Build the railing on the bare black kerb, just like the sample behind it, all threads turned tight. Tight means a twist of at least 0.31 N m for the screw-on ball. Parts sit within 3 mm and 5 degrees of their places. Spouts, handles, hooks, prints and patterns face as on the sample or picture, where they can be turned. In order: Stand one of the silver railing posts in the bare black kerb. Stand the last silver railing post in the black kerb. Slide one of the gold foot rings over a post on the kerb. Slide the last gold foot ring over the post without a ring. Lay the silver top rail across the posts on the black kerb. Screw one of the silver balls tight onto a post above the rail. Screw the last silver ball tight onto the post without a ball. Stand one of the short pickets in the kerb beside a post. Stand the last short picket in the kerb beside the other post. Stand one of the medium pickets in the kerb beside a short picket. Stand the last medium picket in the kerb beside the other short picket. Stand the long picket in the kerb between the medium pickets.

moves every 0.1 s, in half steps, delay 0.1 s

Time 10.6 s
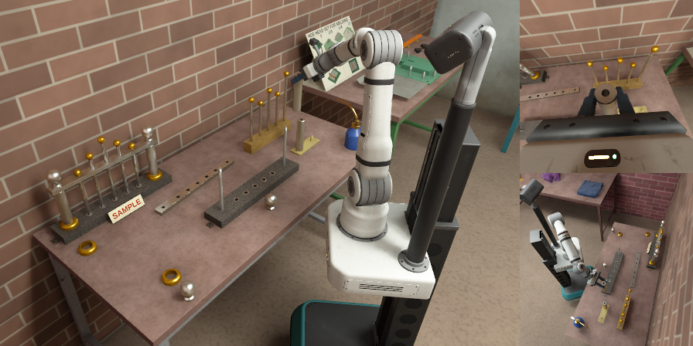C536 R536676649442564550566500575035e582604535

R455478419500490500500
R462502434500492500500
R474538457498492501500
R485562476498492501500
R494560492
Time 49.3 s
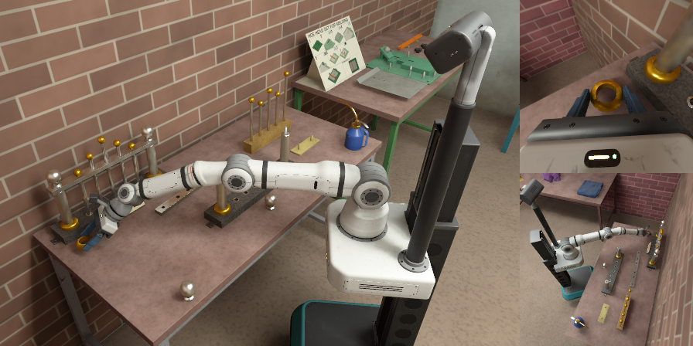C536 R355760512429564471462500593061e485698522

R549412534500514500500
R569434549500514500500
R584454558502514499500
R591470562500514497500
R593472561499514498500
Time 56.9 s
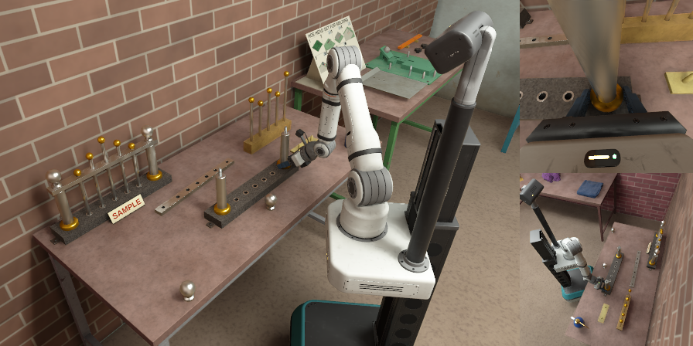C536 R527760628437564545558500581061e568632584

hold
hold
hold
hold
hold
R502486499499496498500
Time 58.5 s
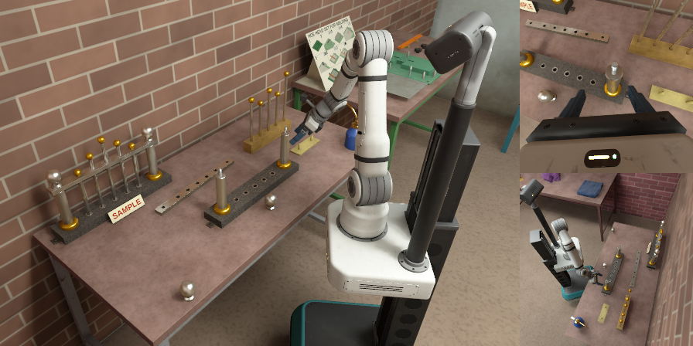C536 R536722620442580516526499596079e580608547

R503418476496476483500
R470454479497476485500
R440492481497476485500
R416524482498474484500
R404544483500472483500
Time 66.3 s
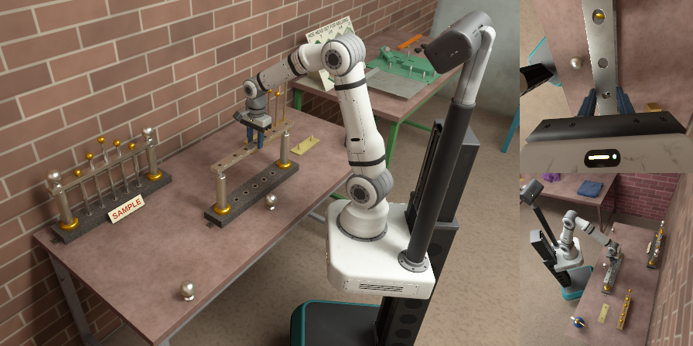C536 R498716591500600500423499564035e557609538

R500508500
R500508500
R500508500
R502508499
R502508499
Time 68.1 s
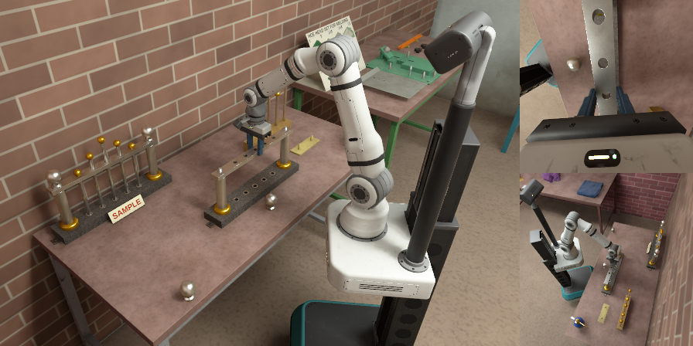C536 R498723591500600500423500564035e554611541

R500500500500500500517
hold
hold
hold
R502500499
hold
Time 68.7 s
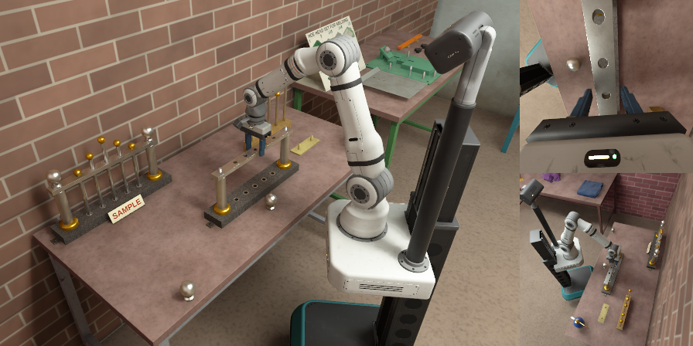C536 R498723591500600500423499564052e554611541

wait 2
R500486500500492500508
R499470496500480500500
R493452483500454500500
R486444466500428500500
R478456442500410500500
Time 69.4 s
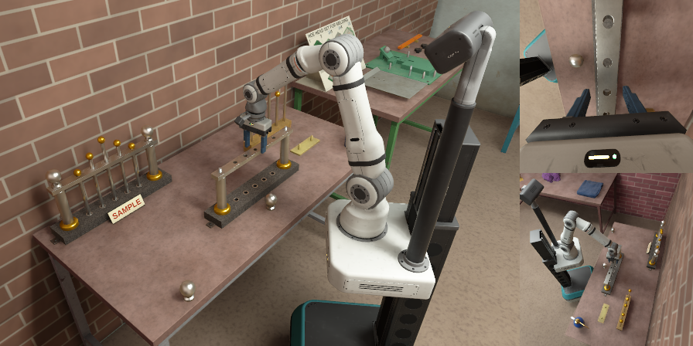C536 R498718590500600500414499551060e557609539

R471474422500402500500
R467496413499400498500
R464510412499398498500
R465518414500398500500
R467522413500398500500
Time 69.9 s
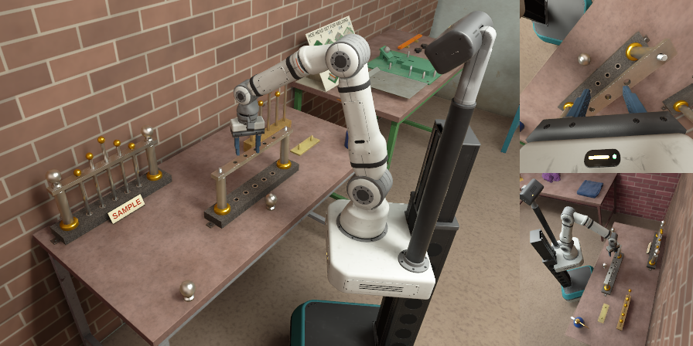C536 R490713571500600500405500469060e558607530

R465522414500400500500
R467524416497400500500
R467524416497398500500
R468524414500398500500
R465524414500398500500
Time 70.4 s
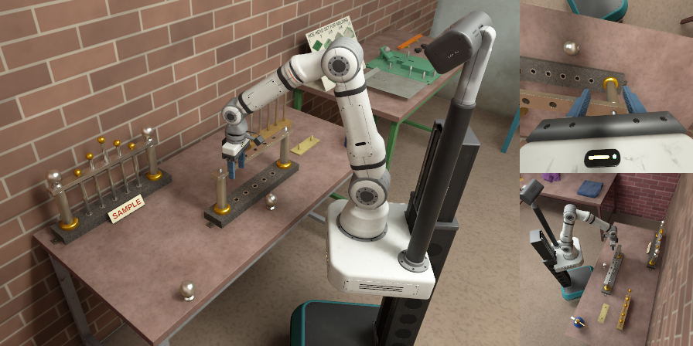C536 R482719549500600500466500406060e554608525

R465524414498398501500
R465524414498400501500
R467524413500400500500
R467524413500398500500
R467526416499398498500
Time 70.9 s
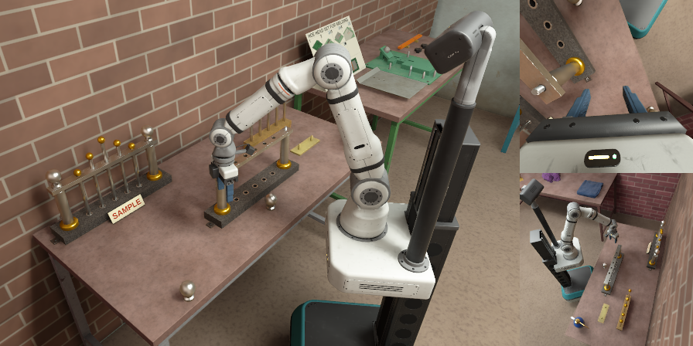C536 R473725527500600500553501415060e546610518

R467524416497398500500
R467524416498398501500
R468524414498400501500
R467524413500400500500
R465524414500398500500
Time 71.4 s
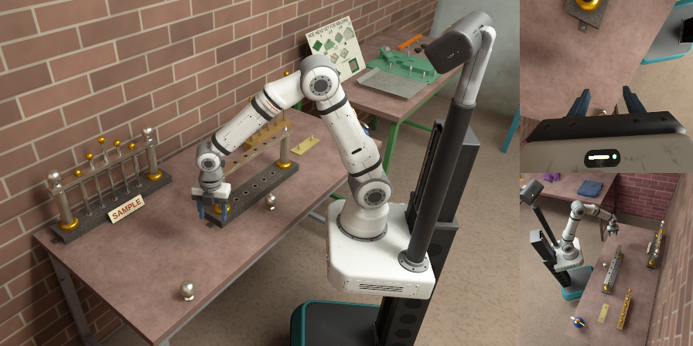C536 R465732505500600500599500489060e536615510

R467524416498398501500
R468526414498398501500
R468526414498400501500
R468528414500400500500
R468530417499400498500
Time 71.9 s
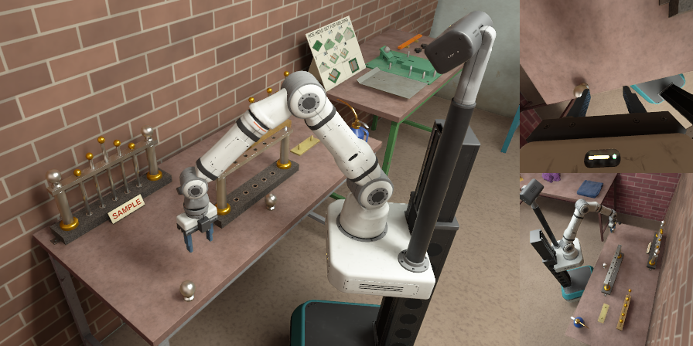C536 R456738483500600500570500572060e526622500

R470534423499402498500
R473536431498410501500
R482532451498432501500
R490526473498454501500
R496514491498478501500
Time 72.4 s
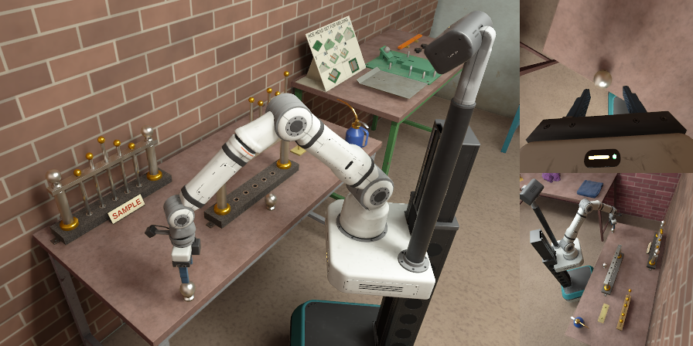C536 R449747464501600500498500600060e518632490

hold
R501500502500500500500
hold
hold
R500508500
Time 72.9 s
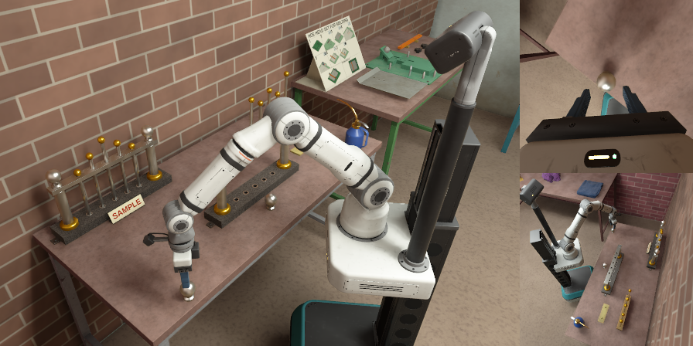C536 R448749463500600500488500599060e517633489

R500522500
R500542500
R501554502
R503556500
R500548500
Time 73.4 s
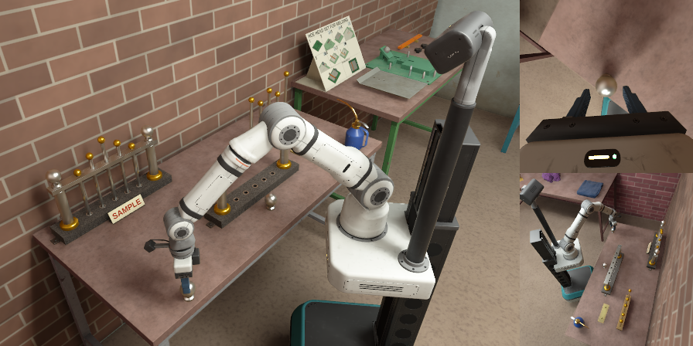C536 R448756463501600500488500599060e514637488

R500534500
R500520500
hold
R500502500
R500500500
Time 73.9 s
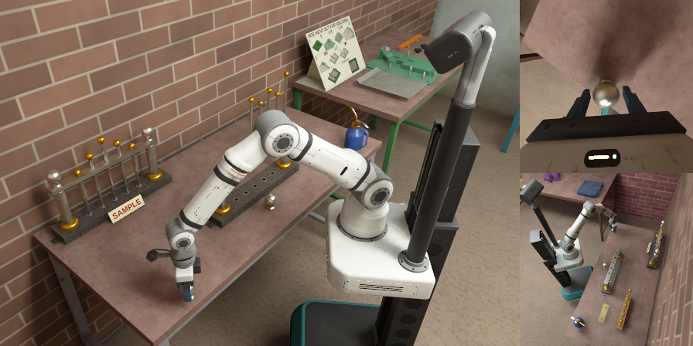C536 R449764463501600500488500599060e510641486

hold
R500498500500500500479
hold
hold
hold
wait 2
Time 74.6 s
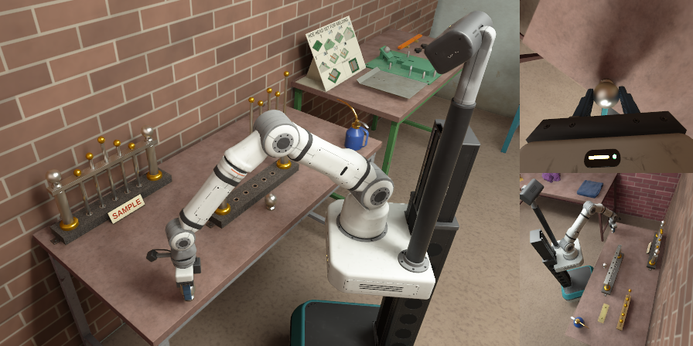C536 R448764463501600500488500599045e510641486

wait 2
R500484500
R501466502500504500500
R503434510500508500500
R506412523500512500500
R509398540500516500500
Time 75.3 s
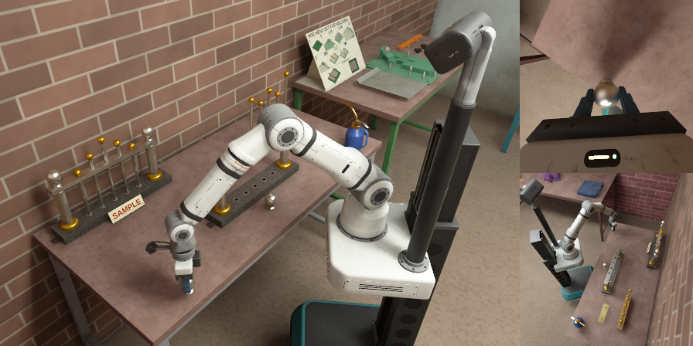C536 R449755465500600500491500600045e513637488

R514402557500518500500
R514410571500516500500
R517420582502516499500
R520428589502516499500
R522434595502518499500
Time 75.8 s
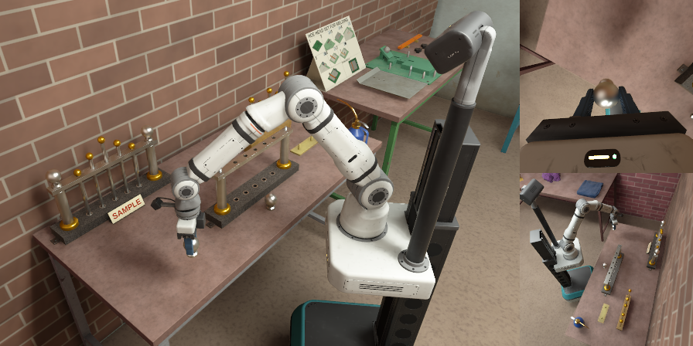C536 R452732481500600500506500600045e526623498

R521436598500518500500
R521438598500518500500
R521440598500516500500
R521440598502516499500
R519440599502516499500
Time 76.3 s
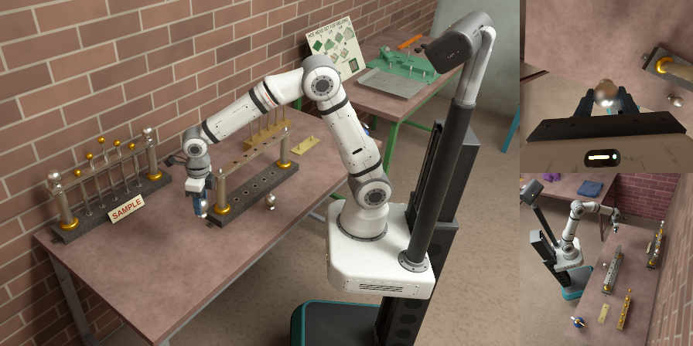C536 R458716506500600499521501598045e538614510

R519438599502516499500
R521440598502516499500
R521440598500518500500
R522444600500518500500
R523450601502516499500
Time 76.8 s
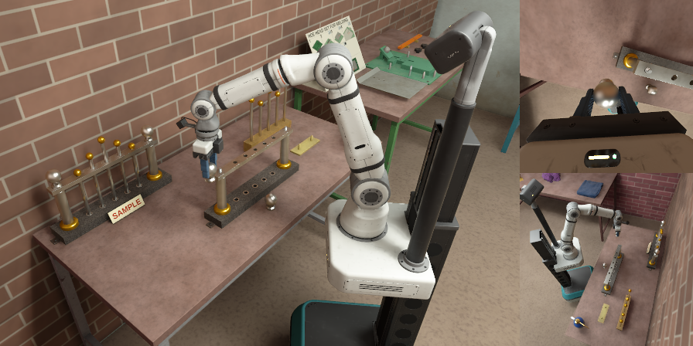C536 R463701532500600499536501593045e548609519

R522472600502516499500
R519500592502514499500
R513538569500514500500
R508564541500512500500
R504564517500508500500
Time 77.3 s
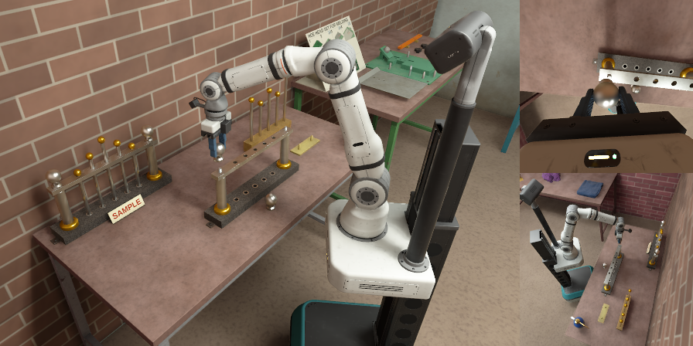C536 R468701554500600499548500588045e550609526

R502544506502504499500
R501520502
hold
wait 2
R500500500
R499504498
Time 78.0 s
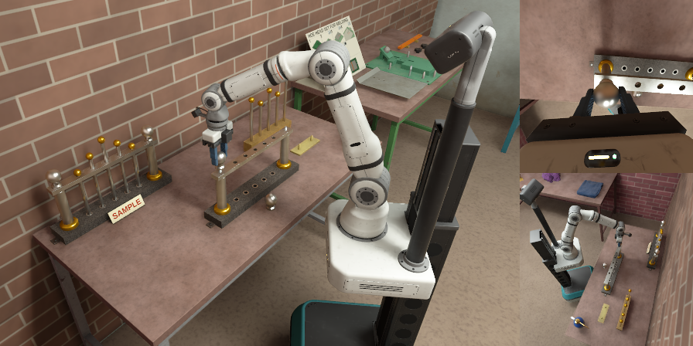C536 R468709555501600500551499586045e546611527

R499506498
R502508499
R502510499
R500512500
R500512500
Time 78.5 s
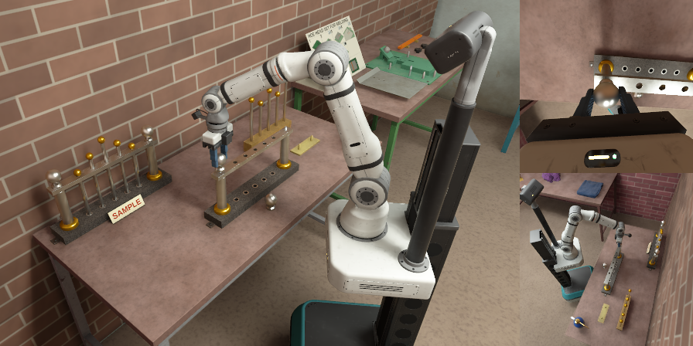C536 R468711555501600500550500586045e546611528

hold
R500500500500500503500
R500498500500500500500
hold
hold
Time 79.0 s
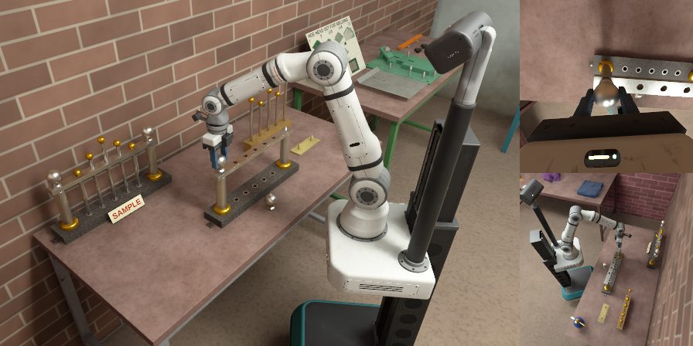C536 R468712555501600500550500586045e545611528

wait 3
R500498500501544502500
R500500500501588502500
R500500500501610502500
R500500500500610500500
R498500501500612500500
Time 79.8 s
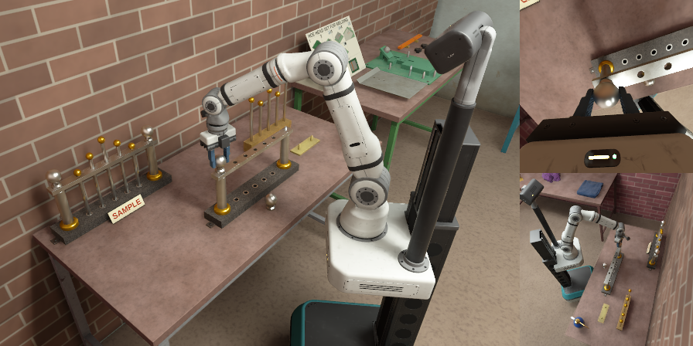C536 R468712555501600500585500552045e545611528

R498500501500612500500
R498500501501610502500
R498500501503610500500
R500500503502612499500
R500500503500612500500
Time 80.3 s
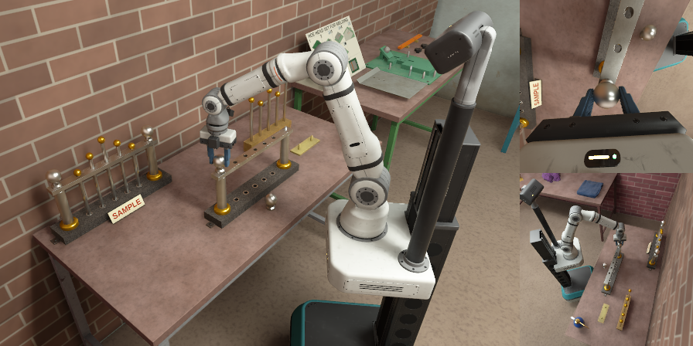C536 R468712555501600500591499459045e545611528

R500500503501612502500
R501500502503610500500
R501500502502610499500
R501500502502612499500
R501500502503612500500
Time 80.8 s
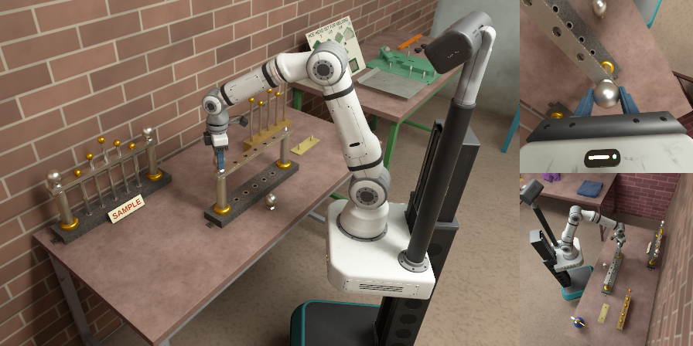C536 R468712555501600499516499401045e545611528

R501500502503610500500
R501500502502610499500
R501500502502612499500
R503500500502612499500
R503500500502610499500
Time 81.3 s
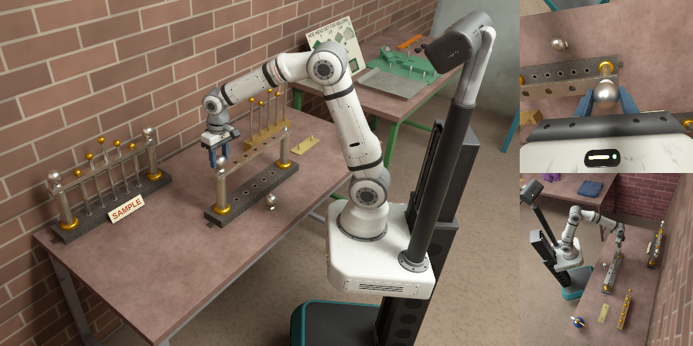C536 R468712555500600499426499432045e545611528

R503500500502610499500
R503500500500612497500
R503500500500612497500
R503500500500612497500
R502500499500610497500
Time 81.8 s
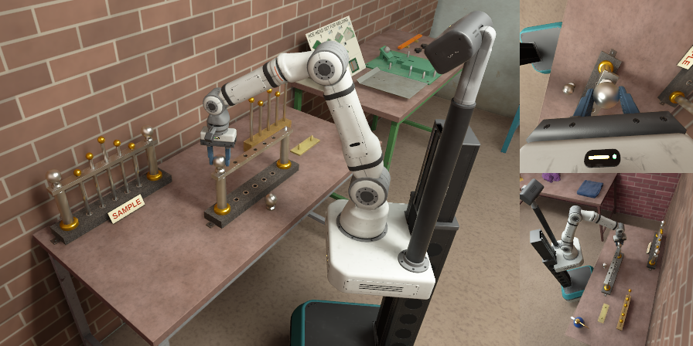C536 R468712555499600500403499524045e546611528

R502500499500610497500
R502500499499612498500
R502500499499612498500
R502500499499612498500
R502500499500604500500
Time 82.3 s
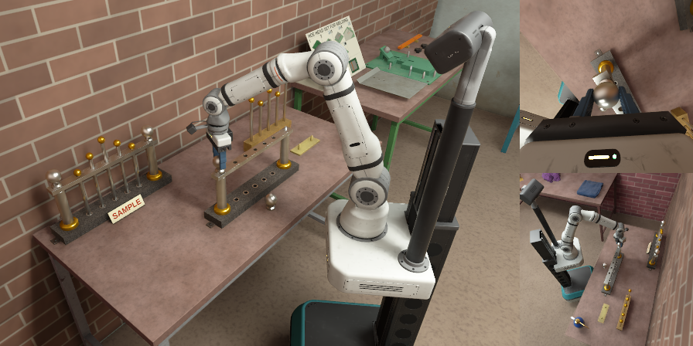C536 R468712555500600500466500594045e546611528

R500500500500568500500
hold
hold
hold
R500500500500500500510
R500500500500500500509
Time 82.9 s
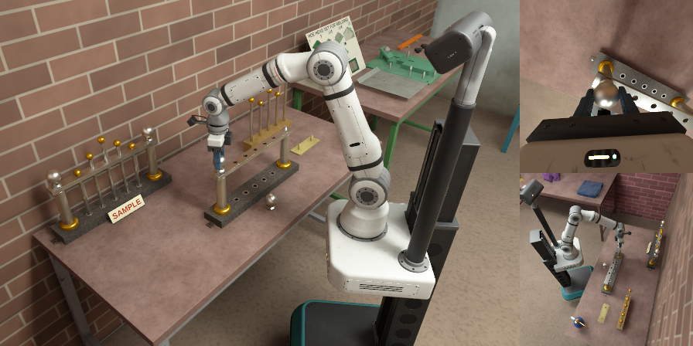C536 R468712555500600500515500599045e545611528

hold
hold
hold
hold
R500498500500476500500
R500498500497434500500
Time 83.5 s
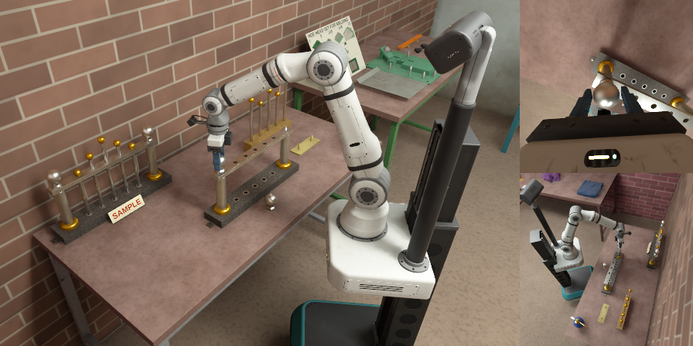C536 R468712555500600500514500599054e545611528

R500498500497402500500
R501500502500392500500
R500500500500390500500
R502500499500388500500
R500500500498388501500
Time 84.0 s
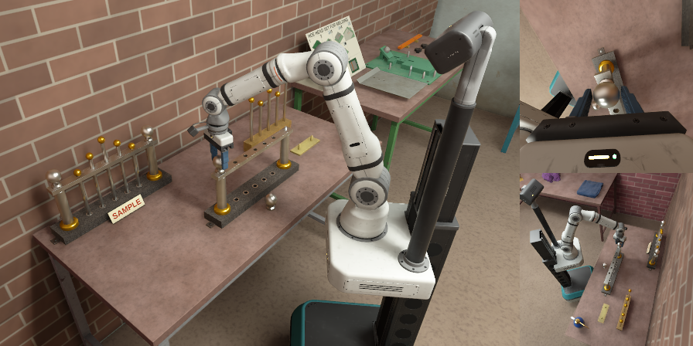C536 R468712555501600500434500575054e545611528

R501500502498388501500
R501500502500390500500
R500500500500390500500
R500500500499388498500
R498498501499388498500
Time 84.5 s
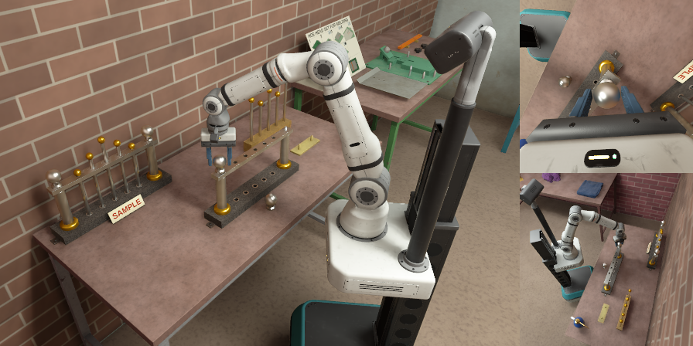C536 R468712555500600500401500486054e546611528

R498500501500388500500
R500500500498388501500
R502500499500388500500
R500498500500390500500
R499500498500390500500
